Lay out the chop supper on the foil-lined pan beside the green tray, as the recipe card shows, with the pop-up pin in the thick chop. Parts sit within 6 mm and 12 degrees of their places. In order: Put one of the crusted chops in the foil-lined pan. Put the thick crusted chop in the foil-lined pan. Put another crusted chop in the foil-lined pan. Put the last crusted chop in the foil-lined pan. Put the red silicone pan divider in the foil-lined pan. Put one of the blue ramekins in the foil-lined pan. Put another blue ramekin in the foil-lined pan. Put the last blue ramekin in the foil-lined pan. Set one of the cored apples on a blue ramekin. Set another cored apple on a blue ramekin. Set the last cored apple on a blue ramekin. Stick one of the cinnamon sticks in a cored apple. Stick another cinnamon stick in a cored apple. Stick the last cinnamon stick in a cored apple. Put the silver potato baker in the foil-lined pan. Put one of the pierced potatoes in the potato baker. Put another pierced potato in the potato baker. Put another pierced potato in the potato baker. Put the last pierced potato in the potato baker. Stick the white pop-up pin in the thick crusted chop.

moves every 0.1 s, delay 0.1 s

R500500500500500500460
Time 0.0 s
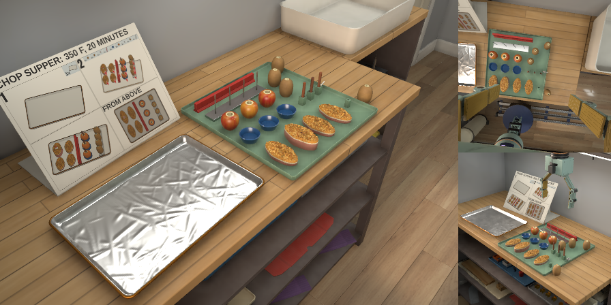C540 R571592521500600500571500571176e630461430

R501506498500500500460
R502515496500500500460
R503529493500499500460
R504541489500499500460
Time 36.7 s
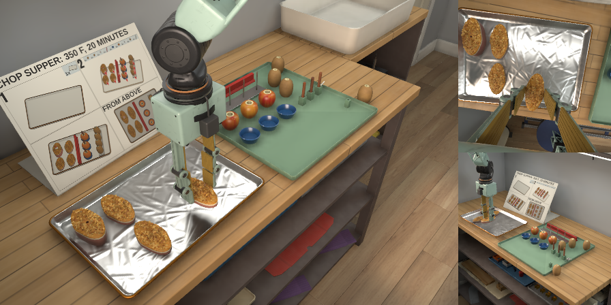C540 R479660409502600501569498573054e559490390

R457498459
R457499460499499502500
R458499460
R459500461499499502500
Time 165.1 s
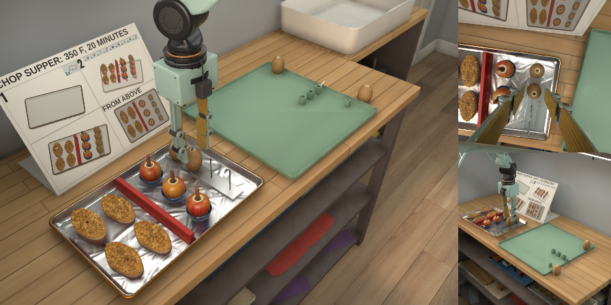C540 R476660446499600501567500574058e559498411

R522479542
R525491551499501499500
R526496552
R527498552
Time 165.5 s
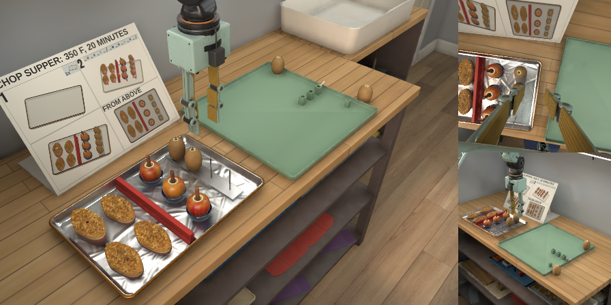C540 R484650462499600500567500574058e567493418

R528501552
R527501552501501500500
R527501552
R527501552
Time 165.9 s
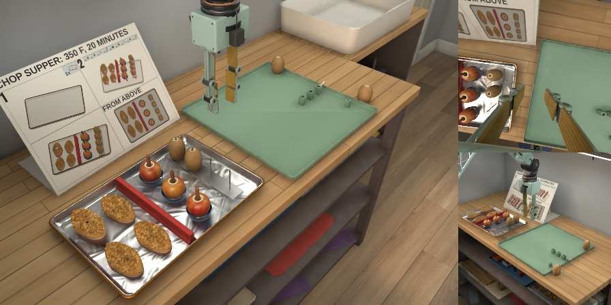C540 R495649483499600499568501574058e574494430

R527501552502501499500
R527502552
R527501552
R527502552
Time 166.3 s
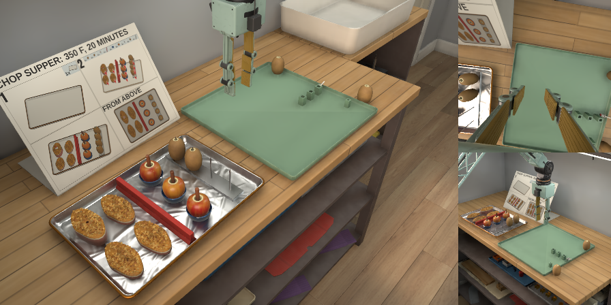C540 R506650504499600499569501573058e580496442

R526501552501501500500
R527501552
R527501552
R527502551
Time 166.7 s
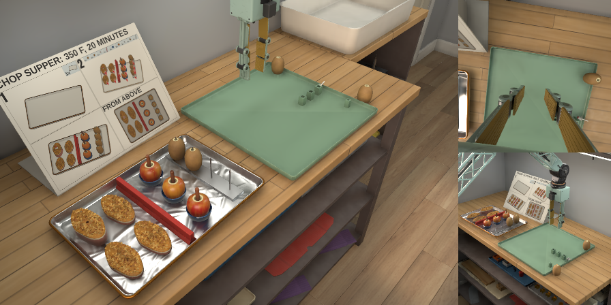C540 R518650526499600499569501572058e586501455

R527501552502501499500
R527502552
R526503551
R526504549
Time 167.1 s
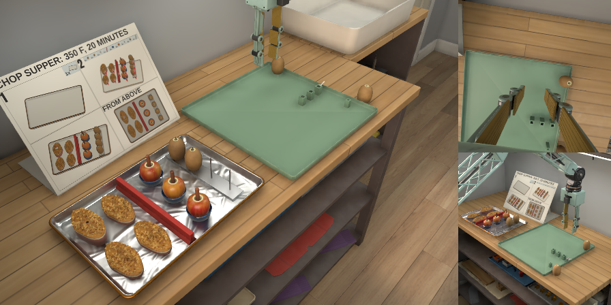C540 R529650547500600499570501572058e592508467

R524506547502501500500
R520508540
R515510531
R508512516
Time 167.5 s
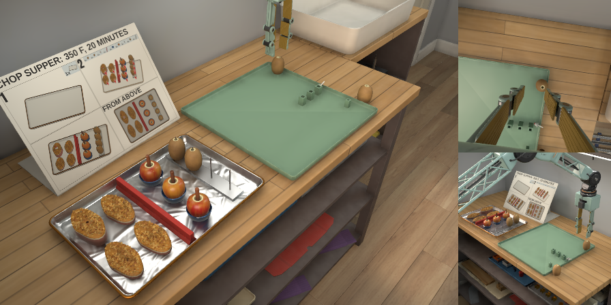C540 R539652566500600499570501571058e598517478

R503512506
R499507500
R499503499501500500500
hold
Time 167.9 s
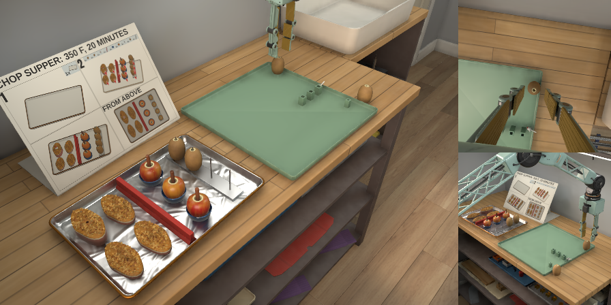C540 R541657571500600500570500571058e599521481

R500500500
hold
hold
R499508500
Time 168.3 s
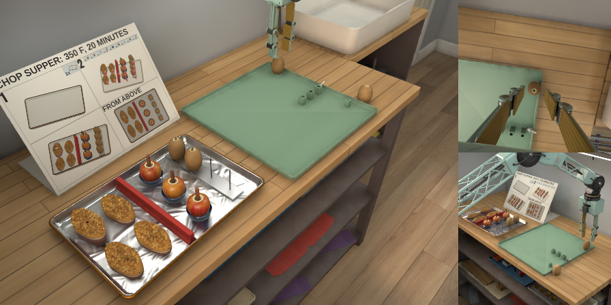C540 R541657570500600500570500571058e598521481

R499517500
R499526500
R500526500
R500520500
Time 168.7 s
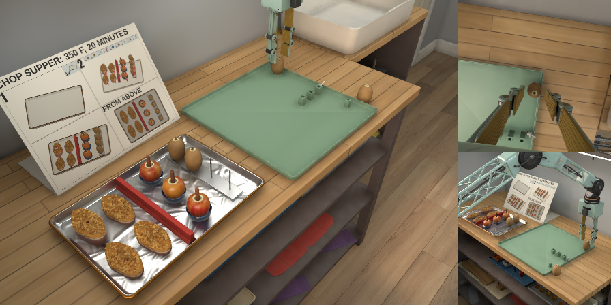C540 R541663570500600500570500571058e597524482

R500514500
R500506500
hold
hold
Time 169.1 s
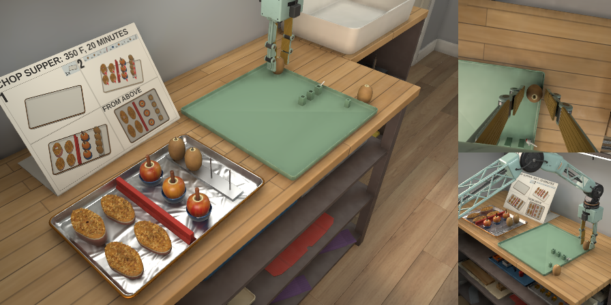C540 R541669570500600500570500571058e596527484

hold
R500500500500500500479
hold
hold
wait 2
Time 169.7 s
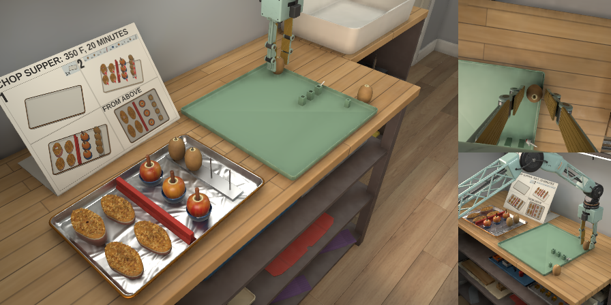C540 R541669570500600500570500571058e597527483

hold
hold
hold
R499496499500500500493
R498489495
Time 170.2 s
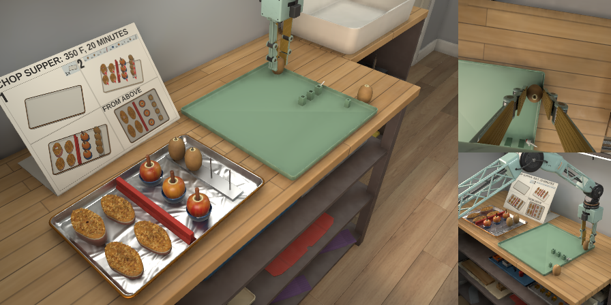C540 R541669570500600500570500571043e597527483

R494483484500500500504
R488483469
R483485457
R480486450
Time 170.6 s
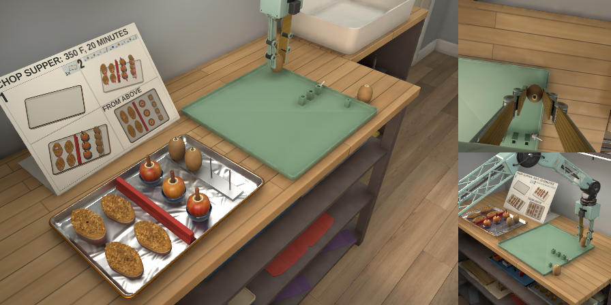C540 R539664564499600501570500571043e596520479

R479487448499499499500
R479489447
R480490447
R480490448
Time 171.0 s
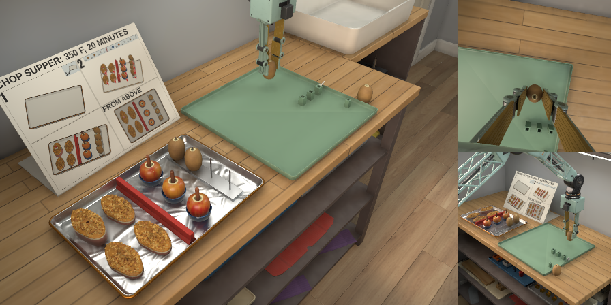C540 R530659543500600502570499572043e591508465

R480490448498499500500
R479490448
R479490448
R479491448
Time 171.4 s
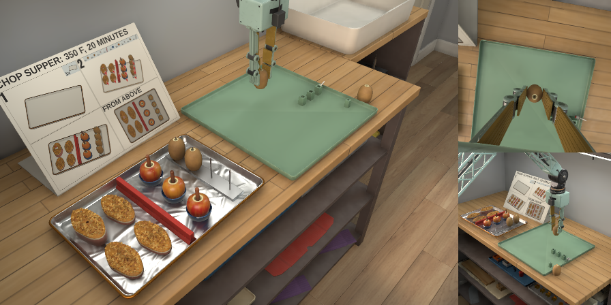C540 R521655522500600502569499572043e587499452

R479491448498499500500
R480491448
R480491448
R480491447
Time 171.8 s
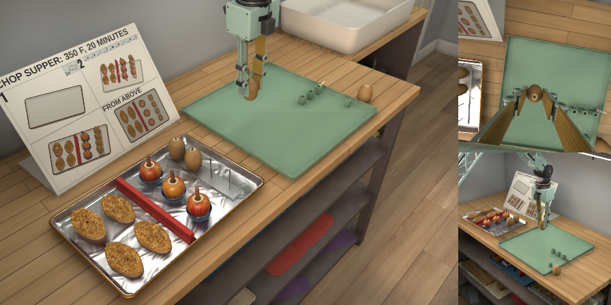C540 R513651500500600502569499573043e583492439

R479491448
R479491448498499500500
R479492447
R479492447
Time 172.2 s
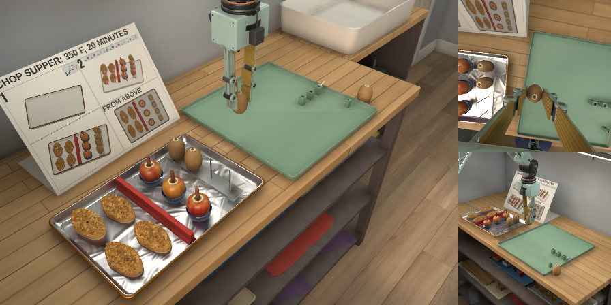C540 R504648478500600501568499573043e579487426

R479491448499499500500
R479493448
R479494449
R480495450
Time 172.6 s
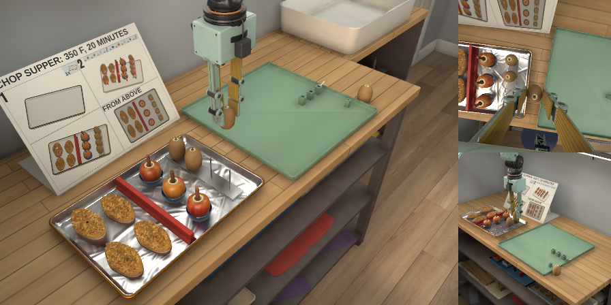C540 R496645457500600502568499574043e575483414

R482497456
R485500464498499500500
R490504476
R495509488
